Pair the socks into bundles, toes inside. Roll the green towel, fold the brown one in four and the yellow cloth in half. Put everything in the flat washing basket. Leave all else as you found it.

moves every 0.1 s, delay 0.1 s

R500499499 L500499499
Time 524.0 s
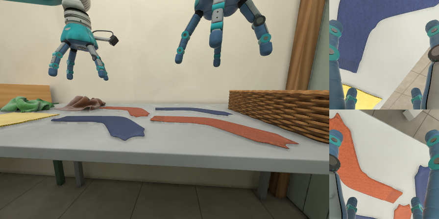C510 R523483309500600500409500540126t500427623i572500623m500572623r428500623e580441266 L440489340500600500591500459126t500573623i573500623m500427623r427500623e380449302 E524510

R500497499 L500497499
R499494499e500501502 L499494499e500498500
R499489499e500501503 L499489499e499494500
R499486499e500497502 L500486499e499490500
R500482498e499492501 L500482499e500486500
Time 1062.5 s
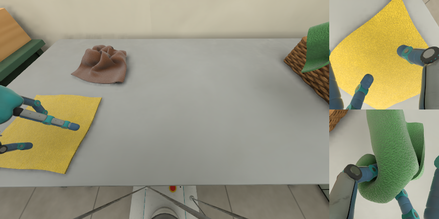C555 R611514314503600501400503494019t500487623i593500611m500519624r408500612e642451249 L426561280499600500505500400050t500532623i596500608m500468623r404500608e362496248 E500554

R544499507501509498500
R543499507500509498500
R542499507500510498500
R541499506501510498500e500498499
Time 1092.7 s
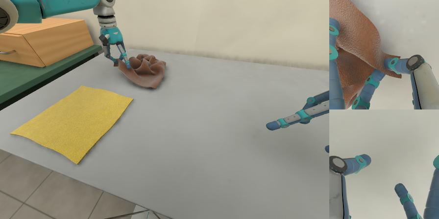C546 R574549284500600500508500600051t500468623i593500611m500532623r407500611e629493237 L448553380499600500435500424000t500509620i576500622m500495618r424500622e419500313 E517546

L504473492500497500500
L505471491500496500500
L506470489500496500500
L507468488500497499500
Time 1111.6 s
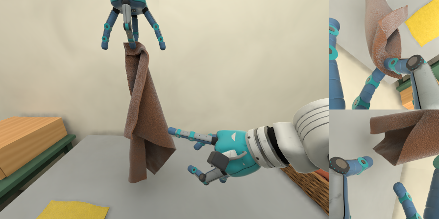C522 R515552306437558551543472585044t500471623i593500612m500528623r407500612e608539242 L479489338500600500499500400000t500509620i576500622m500495618r424500622e421453298 E503522

R478498503502503517500t500501500
R479498503502504517500t500501500i504500496
R479498503502504517500t500504499i503500497m500494498r497500498
R478498503502503518500t500500501i504500496m500499500r496500497
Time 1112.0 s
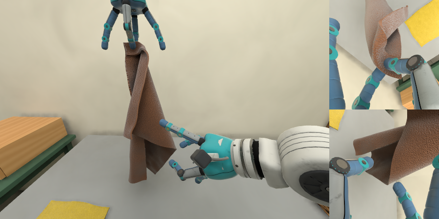C522 R506551308428542556553480583042t500472623i592500612m500527623r407500612e602544237 L479489338500600500499500400000t500509620i576500622m500495618r424500622e421453298 E503522

R479498504502503518500t500500501m500501500
R479499503502504517500t500499500m500501500
R479499503502504517500i503500497m500501501
R480498503502503516500
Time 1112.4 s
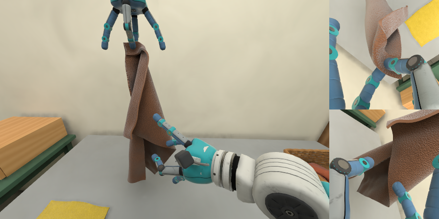C522 R496550311423518561561495579040t500473623i592500612m500526623r405500610e590551229 L479489338500600500499500400000t500509620i576500622m500495618r424500622e421453298 E503522

R488498501501502510500
hold
R500499499
hold
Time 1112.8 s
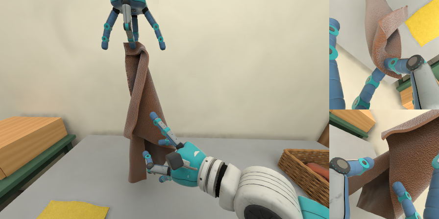C522 R493550311423510563563500578041t500473623i591500613m500527624r405500610e587553228 L479489338500600500499500400000t500509620i576500622m500495618r424500622e421453298 E503522

hold
hold
hold
R499499498
hold
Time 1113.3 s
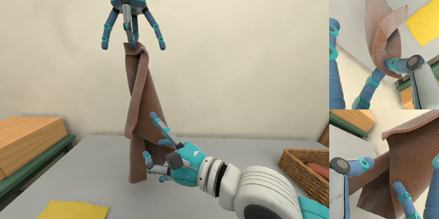C522 R493550311423510563563500578041t500473623i591500613m500527624r405500610e587553228 L479489338500600500499500400000t500509620i576500622m500495618r424500622e421453298 E503522

hold
hold
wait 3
R496494500i505500496m500497499
R493489500499500498500t500504499i504500497m500492497r500500499
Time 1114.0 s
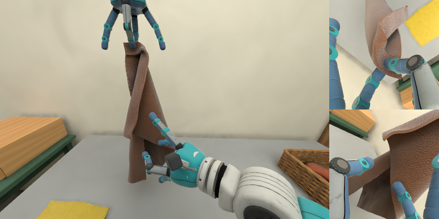C522 R492549311423510563563500578040t500473623i592500612m500526623r405500610e586553228 L479489338500600500499500400000t500509620i576500622m500495618r424500622e421453298 E503522

R492486500498501497500t500502501i504500496m500498500r499500499
R492487500498501497500t500502500i502500498m500496499
R492487500498501498500t500506498i499500501m500491497r500500499e488501504
R492487501498501498500t500502500i501500499m500499500r498500498
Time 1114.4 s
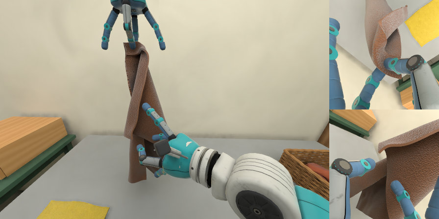C522 R488544311424515563564500577030t500477622i595500609m500520622r407500611e580554229 L479489338500600500499500400000t500509620i576500622m500495618r424500622e421453298 E503522

R492487501498501498500t500504499i499500501m500496499r499500499
R492486500498501498500t500498501i501500499m500502502r496500497
R492487500498501497500t500503499i501500499m500496499r497500498
R493488500498501497500t500499501i502500498m500501501r496500497
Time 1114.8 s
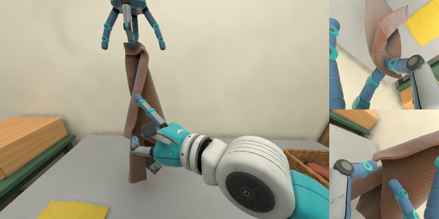C522 R485539312425520564565500576026t500478622i594500611m500518622r406500610e574554231 L479489338500600500499500400000t500509620i576500622m500495618r424500622e422453298 E503522

R495491500t500500501i503500497m500504501
hold
R500499499m500503501
Ri502500498
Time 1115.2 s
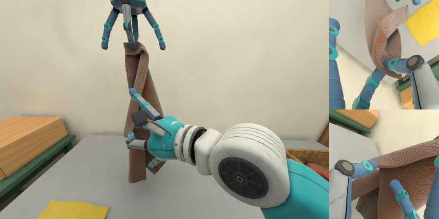C522 R484537312426522564565500576029t500478623i594500611m500521623r404500609e571554232 L479489338500600500499500400000t500509620i576500622m500495618r424500622e421453298 E503522

hold
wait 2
R497499502i502500498
R493500504i503500497m500499500
R491500505t500504499i502500498m500494498r502500502
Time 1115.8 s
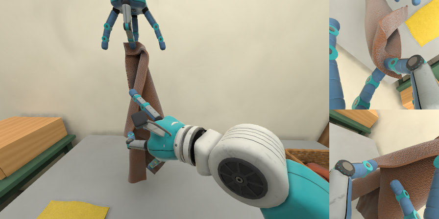C522 R483537313426522564565500576030t500478623i593500612m500522623r404500608e570554233 L479489338500600500499500400000t500509620i576500622m500495618r424500622e421453298 E503522

R492500505t500501500i504500497m500499500r500500499
R492499505t500504499i503500497m500495499r501500501
R492500505t500499500i503500497m500501500r500500499
R492500506t500500501i502500498m500501501r498500498
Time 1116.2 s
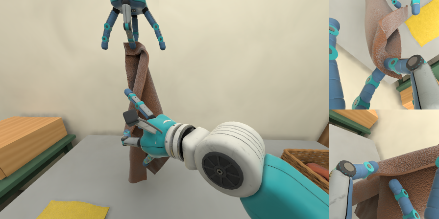C522 R479538316426522564565500576023t500481622i594500610m500518622r406500610e567553235 L479489338500600500499500400000t500509620i576500622m500495618r424500622e421453298 E503522

R492500505t500499501
R495499503r498500498
hold
hold
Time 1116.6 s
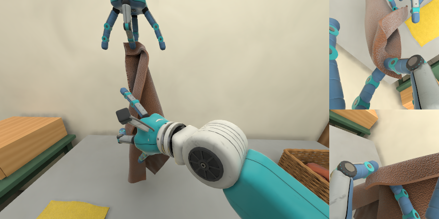C522 R477538318426522564565500576026t500480623i596500609m500520623r406500611e565552236 L479489338500600500499500400000t500509620i576500622m500495618r424500622e421453298 E503522

Rt500501500m500499500
Rt500505498i499500501m500494497r498500498
Rt500504500i501500500m500496500r497500497
Rt500504499i500500501m500494498
Rt500509496i497500503m500487494r499500499
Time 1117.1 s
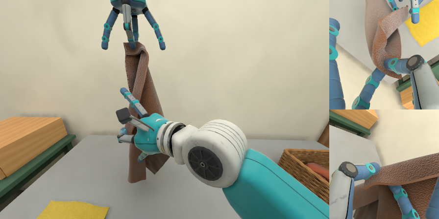C522 R477538318426522564565500576019t500484622i596500609m500516622r407500612e565552236 L479489338500600500499500400000t500509620i576500622m500495618r424500622e421453298 E503522

Rt500502499i499500500m500498499r497500497
Rt500505498i498500501m500494497r498500499
Rt500496502i501500499m500505503r496500496
Rt500504499i501500499m500495498r498500498
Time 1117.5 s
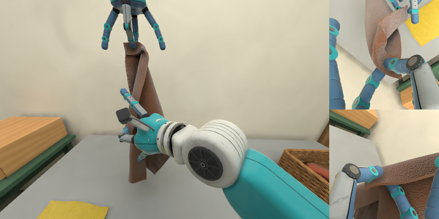C522 R477538318426522564565500576006t500490621i592500612m500509619r407500612e565552236 L479489338500600500499500400000t500509620i576500622m500495618r424500622e421453298 E503522

Rt500510495i499500500m500486492r502500502
Rt500516490i497500503m500478485r505500504
Rt500515490i496500503m500479485
Rt500516489i497500502m500479484r505500504
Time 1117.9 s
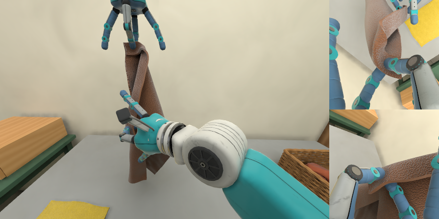C522 R477538318426522564565500576000t500492620i590500614m500506618r407500612e565552236 L479489338500600500499500400000t500509620i576500622m500495618r424500622e421453298 E503522

Rt500517488i497500502m500477482r506500504
Ri496500503
Ri495500503r505500503
Ri497500502r506500503
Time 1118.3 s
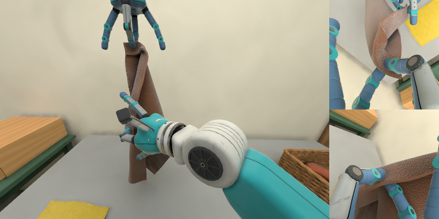C522 R477538318426522564565500576000t500493619i586500617m500504618r415500617e565552236 L479489338500600500499500400000t500509620i576500622m500495618r424500622e421453298 E503522

Rr506500503
Ri499500501r506500503
Rr505500503
Ri499500500r504500502
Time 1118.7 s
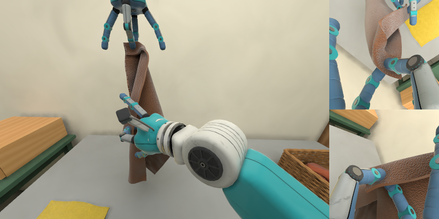C522 R477538318426522564565500576000t500494619i583500619m500504618r421500620e565552236 L479489338500600500499500400000t500509620i576500622m500495618r424500622e421453298 E503522

Ri502500499
hold
hold
hold
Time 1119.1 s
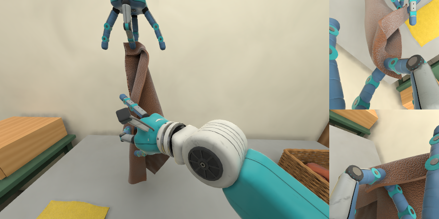C522 R477538318426522564565500576000t500494619i583500619m500504617r425500622e565552236 L479489338500600500499500400000t500509620i576500622m500495618r424500622e421453298 E503522

hold
hold
R510501500499497495500 L501499496501498500500
R519503502499493490500 L502499494501496500500
R523502503499491488500t500517488 L503499494500496500500
